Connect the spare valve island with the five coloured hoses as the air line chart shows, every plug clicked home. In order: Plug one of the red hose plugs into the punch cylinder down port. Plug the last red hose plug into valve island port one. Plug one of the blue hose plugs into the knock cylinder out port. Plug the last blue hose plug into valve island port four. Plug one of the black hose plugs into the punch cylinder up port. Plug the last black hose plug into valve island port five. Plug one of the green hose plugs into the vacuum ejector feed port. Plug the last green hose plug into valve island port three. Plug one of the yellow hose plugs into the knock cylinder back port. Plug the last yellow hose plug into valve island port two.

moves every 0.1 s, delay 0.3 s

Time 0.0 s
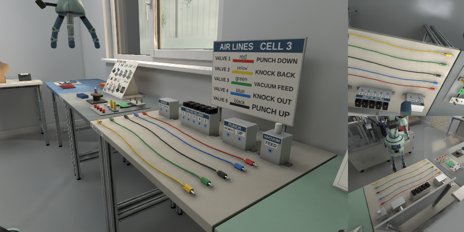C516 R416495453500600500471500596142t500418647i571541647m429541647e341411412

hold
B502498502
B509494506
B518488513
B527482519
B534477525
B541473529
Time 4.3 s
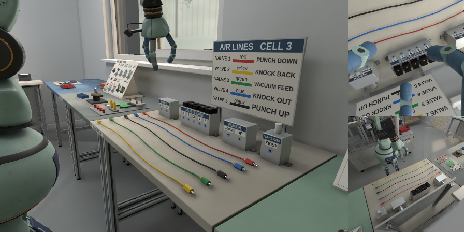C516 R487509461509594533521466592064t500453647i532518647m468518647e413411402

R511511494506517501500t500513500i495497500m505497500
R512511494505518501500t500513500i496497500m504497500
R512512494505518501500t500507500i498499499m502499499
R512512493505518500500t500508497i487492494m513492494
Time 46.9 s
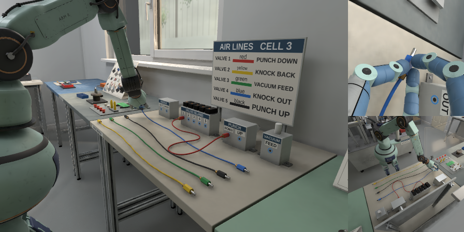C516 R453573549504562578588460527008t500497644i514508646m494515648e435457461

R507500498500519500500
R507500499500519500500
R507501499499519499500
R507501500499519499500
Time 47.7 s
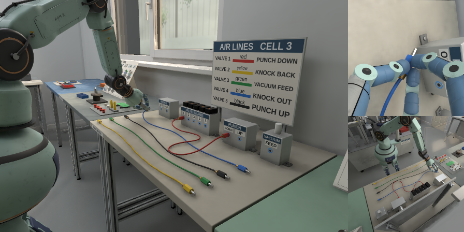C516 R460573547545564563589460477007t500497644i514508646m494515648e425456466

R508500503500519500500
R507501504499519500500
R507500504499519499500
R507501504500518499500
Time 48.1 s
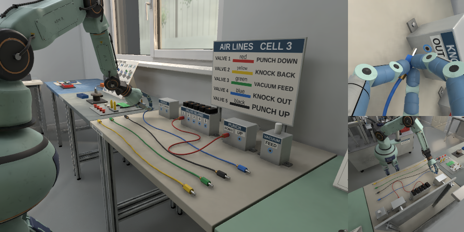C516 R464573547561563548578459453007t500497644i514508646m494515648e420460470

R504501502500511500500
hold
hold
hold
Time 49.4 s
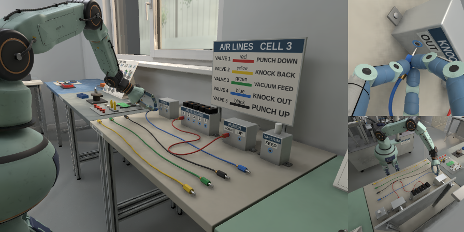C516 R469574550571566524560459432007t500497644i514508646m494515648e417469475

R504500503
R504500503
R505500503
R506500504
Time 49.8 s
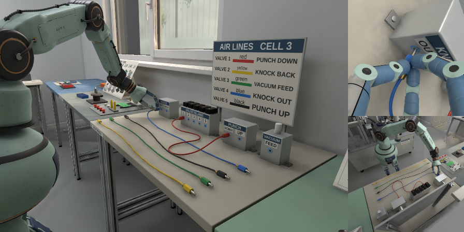C516 R472574551570567523561459432007t500497644i514508646m494515648e418470475

R506500504
hold
R503500502
hold
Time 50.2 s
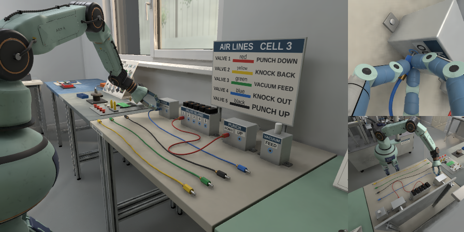C516 R473574552570567523561459432007t500497643i514508646m494515648e419471475

hold
Rt500487500m492505500
Rt500490498m492505499
Rt500489498m492505499
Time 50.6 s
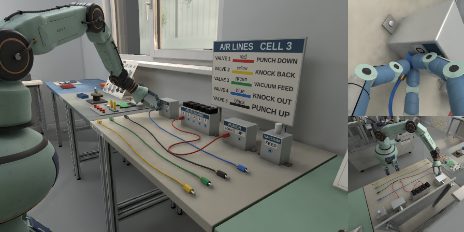C516 R473574553570567523561459432007t500497643i514508646m494515648e419472475

Rt500489501m493505500
Rt500494504i500499501m498499501
Rm500496501
Rt500500503m499493500
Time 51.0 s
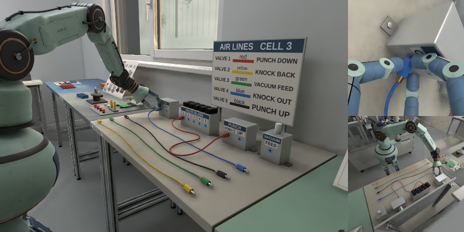C516 R474574553570567523561459432019t500487641i513508646m487519647e419472476

Rm498493499
Rt500500501m497493498
Rm496491497
Rm495490497
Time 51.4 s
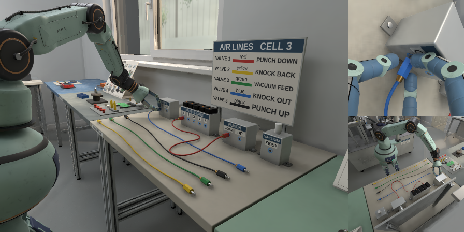C516 R474574553570567523561459432021t500481646i514507647m485516648e419472476

Rm496489497
Rm497489499
Ri500501499m499491500
R498501499501498500500m501492502
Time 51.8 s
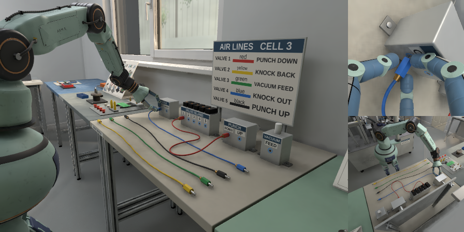C516 R474574553570567523561459432021t500481646i513507647m481511646e419472475

R495503494504492499500m504494502
R493504490507487498500m504496502
R491505489507484499500m504499501
R492504491506486499500m502502499
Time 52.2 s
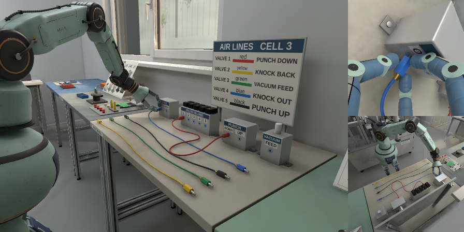C516 R474573552570566526563460433020t500481646i513508646m482509647e419471475

R496503494m500504498
R499502498501498500500m497503498
hold
hold
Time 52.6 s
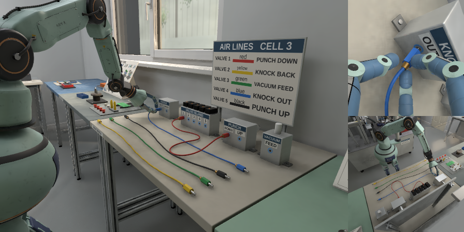C516 R471575549565561545574464443018t500481647i513508646m486509648e422464472

R501498499m498500500
hold
R501499499
hold
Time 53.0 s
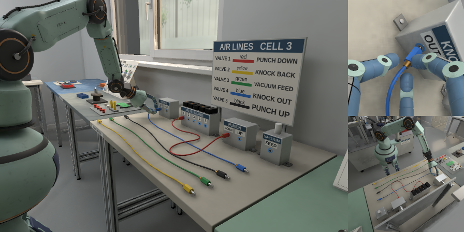C516 R471575549564561546575464444020t500481647i513508646m483511647e422464471

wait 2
Rt500511500m510494500
hold
Rt500509500m510494500
hold
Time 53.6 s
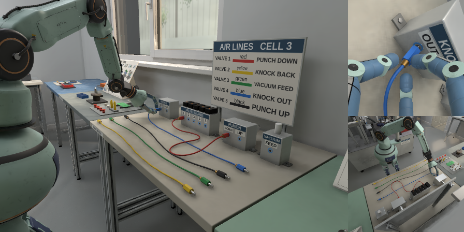C516 R471575548564561546575464444021t500481647i513508646m482510647e422464471

Rt500504499m507496498
Rt500505498m510494496
Rt500507497m513492493
Rt500508496m515491491
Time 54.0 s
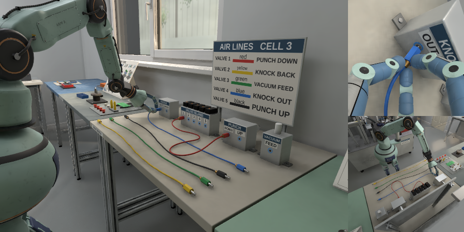C516 R471575548564561546575464444009t500490647i513508646m490506648e422464471

Rt500509495m516490489
Rt500510495
hold
hold
R502499502
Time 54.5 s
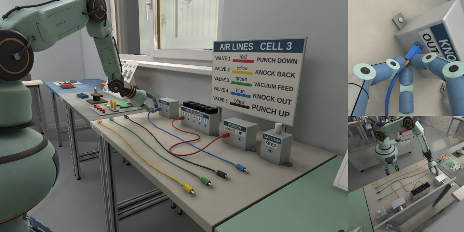C516 R471575548564561546575464444007t500491647i513508646m492505648e422464471

R504498502
R505498503
R506499504t500500499m502497499
R508500506m504496498
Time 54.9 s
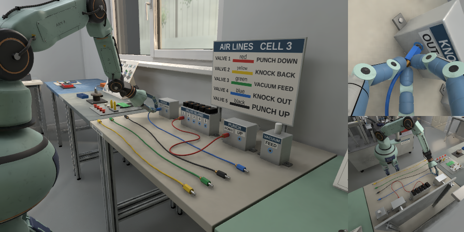C516 R471575548564561546575464444006t500492647i513508646m492506647e422464471

R509500506m506494496
R509501506t500505498m510494494
R507501505t500508498m513493493
R509501506t500511498m516492492
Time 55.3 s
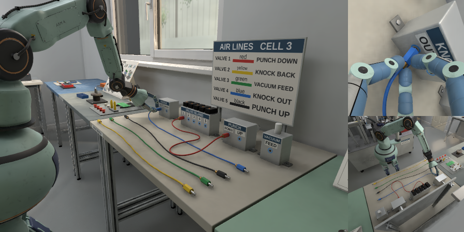C516 R472574549564561546575464444009t500489647i513508646m489505648e423464471

R511501507
Rt500503499m505499499
Rt500504496m508497497
Rt500505495m510495496
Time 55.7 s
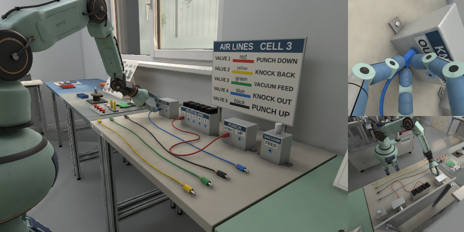C516 R473574550564562546575464444009t500490648i513508646m490505648e423464471

Rt500507493m512493494
R507502504t500509494m514492493
R504502502t500511494m517492492
R500502500
R497502498
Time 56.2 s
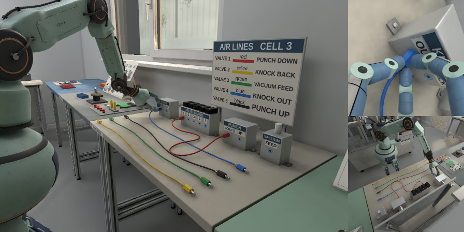C516 R474574550564562546575464444009t500489646i513508646m490505648e424465471

R495502497
R496502497t500500503m500495497
Rt500498505m498492496
Rt500498505m493490497
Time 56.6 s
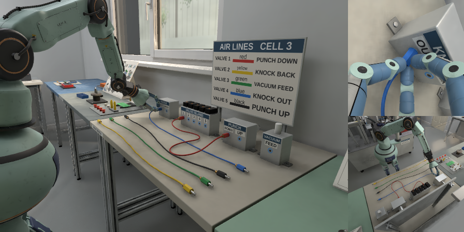C516 R473574550564561546574464444006t500492645i513508646m493507648e423464471

Rt500495505m494489496
Rt500492501m495505501
R500502500t500484498i503501501m492509502
Rt500482496m491510502
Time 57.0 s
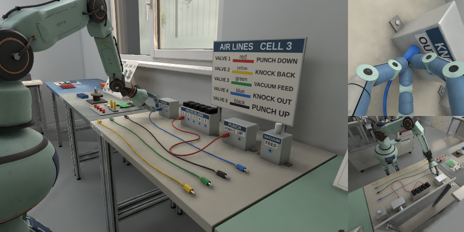C516 R472574549564561546574464444004t500494648i513508646m492503646e423464471

R498501499t500488496i503501500m495506501
R496498498t500499499m499502500
R495495497t500504501m501500500
R495491495500501500500m501499500
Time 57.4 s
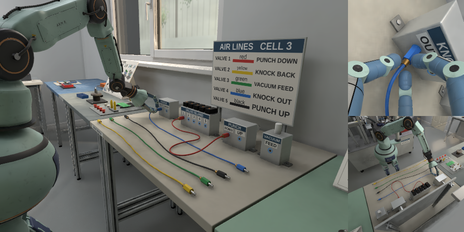C516 R472575549564561546575464444020t500481647i515509647m484508647e423464471

R497486490500504500500m501499500
R499482483500507500500
R508484473500511500500
R518489464499514500500
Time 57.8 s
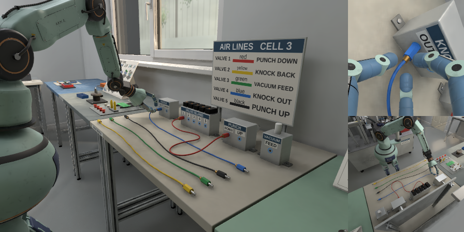C516 R470572547564561546574464444023t500480646i516509646m483510647e422462470

R524495459499515501500
R526499457499515500500
R526500457499515500500
R526500458499515500500
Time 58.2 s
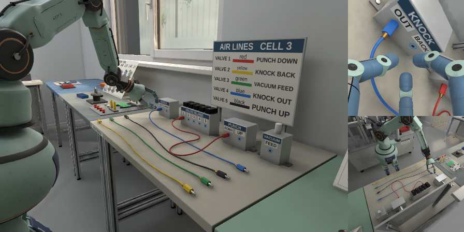C516 R473566536570561536565464433022t500481646i516509646m483509647e422454466

R527500457499515500500
R527500457499515500500
R526500458499515500500
R526500457499515500500
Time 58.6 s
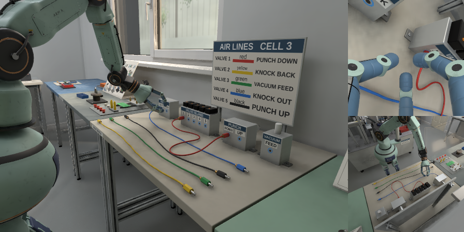C516 R485566517576562519549464421022t500481646i516509646m484509647e427451462

R527500458499515500500
R527500458499515500500
R526500458500515500500
R527500458500515499500
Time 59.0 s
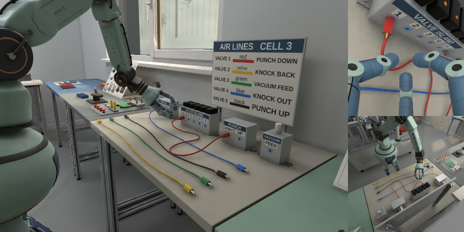C516 R497566498578562502531463412022t500481646i516509646m484509647e433449458

R527500458499515500500
R527500458499515500500
R526500458499514500500
R526500458499515500500
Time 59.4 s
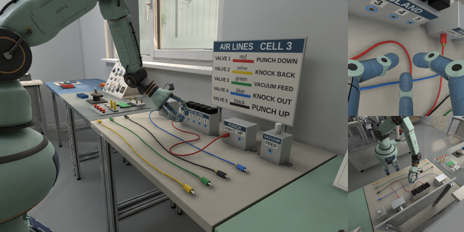C516 R509566479577562484511463408022t500481646i516509646m484509647e440449453

R527499458499515500500
R528500458499514500500
R527501458499514500500
R527501457500515500500
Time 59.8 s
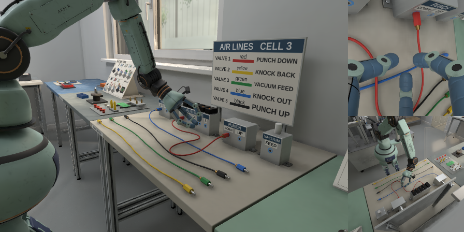C516 R521566460571563467490462408022t500481646i516509646m484509647e448450447

R527503458500515500500
R526506459499514499500
R523512462499514499500
R520516468499514500500
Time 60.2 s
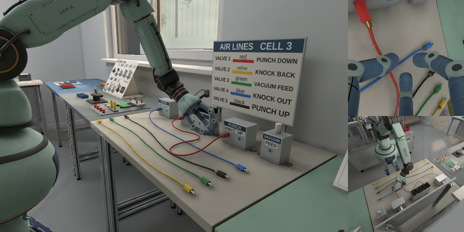C516 R533566440561563452470462412022t500481646i516509646m484509647e457453440

R516515476499514500500
R511512484500514500500
R505506492500508500500
R501502498
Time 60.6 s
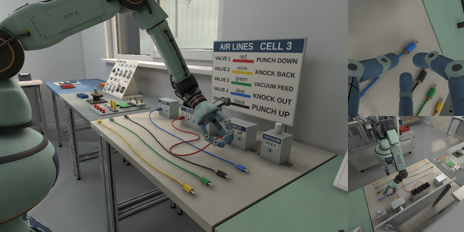C516 R543571423549562439452461421022t500481646i516509646m484509647e466462435

hold
hold
R503502493
R506504485
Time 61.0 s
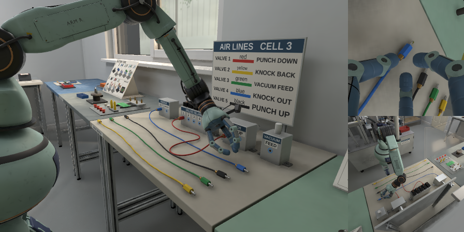C516 R545574419541562433443461428022t500481646i516509646m484509647e470468434

R507505481500499500500
R506506482500498499500
R505509486
R504512490500499500500
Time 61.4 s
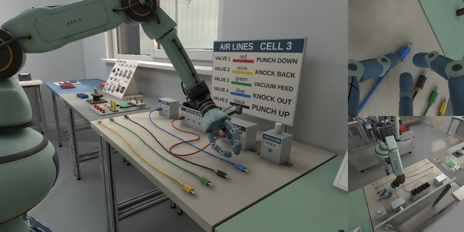C516 R547575416541562433443461428022t500481646i516509646m484509647e471469432

R503512494
R501509497
R500504499
R500501500
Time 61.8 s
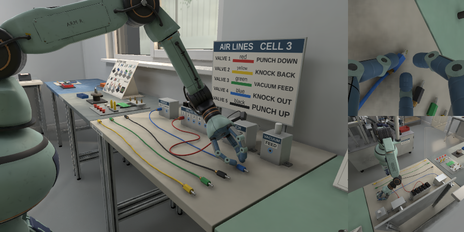C516 R549579409543562434444461427022t500481646i516509646m484509647e473471429

hold
hold
Rt500515498i497499500m511494498
hold
Rm511494498
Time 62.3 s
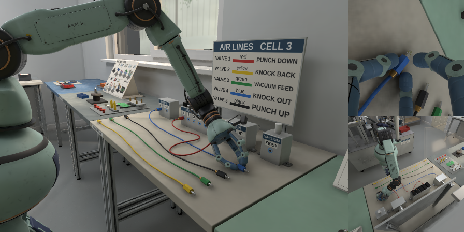C516 R549581409543562434444461427022t500481646i516509646m484509647e474472429

Rt500510498m511492496
Rt500513496m512489494
Rt500516493
Rt500518491
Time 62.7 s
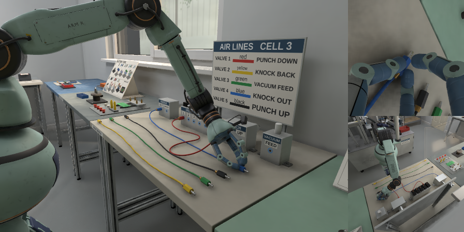C516 R549581409543562434444461427010t500491646i514508646m489509648e474472429

Rt500517489
Rt500516487
hold
hold
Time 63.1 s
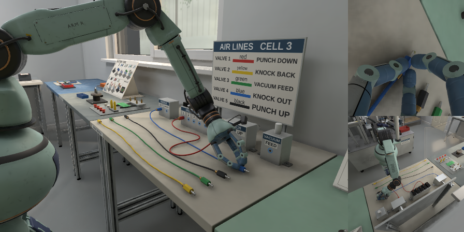C516 R549581409543562434444461427008t500496646i514508646m490512649e474472429

hold
hold
R499493501
R498485503500498500500
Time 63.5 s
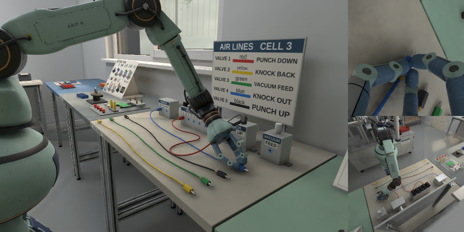C516 R549581409543562434444461427008t500497644i513508646m492514648e474472429

R497477507499492500500
R493473511499486500500
R486476522500483501500
R480483533500481501500
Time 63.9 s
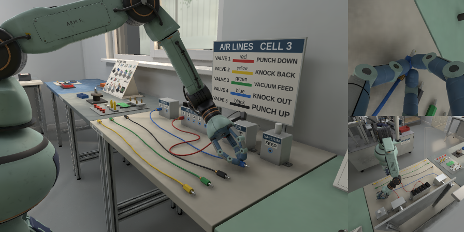C516 R549577410545561435446461425008t500497644i513508646m492514648e473469429

R477491538499481501500
R477496539499482501500
R477499540499482501500
R477500539500482500500
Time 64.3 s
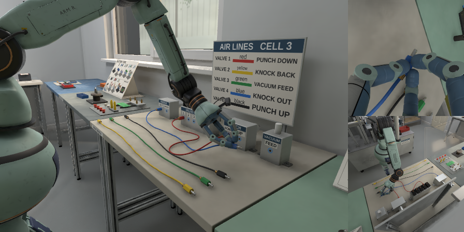C516 R543568421560561449468460414008t500497644i513508646m492515648e465456430

R477500539500482500500
R477500539499482501500
R477500540499482501500
R477501539500482501500
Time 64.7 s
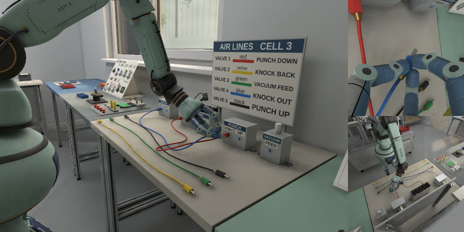C516 R533567439572561466493458409008t500497644i513508646m493515648e458451436

R478501539500481501500
R478501539500481501500
R480502539500482501500
R483504540500482501500
